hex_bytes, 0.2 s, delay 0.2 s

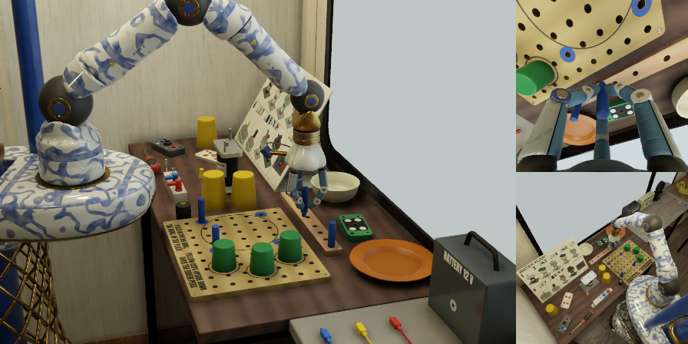R 109 710 1529, 0 100 0, 69 0 72, 9, tips 0 -12 145, 11 7 145, -11 7 146. Base. Camera 799, 0 38 92, 100 0 0

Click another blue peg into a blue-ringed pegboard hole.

9D47E18227F47EE831D78800800800800800800800800800800800800
